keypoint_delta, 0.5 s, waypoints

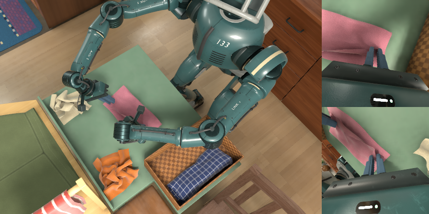R -163 1193 575, 59 81 -2, -81 59 1, 9. L -16 1192 452, 35 86 37, 74 -1 -67, 11. Base. Camera 1212, 4 91 42, 100 -4 0

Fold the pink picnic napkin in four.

R499501499493505501507495501 L499503500499499501505500495
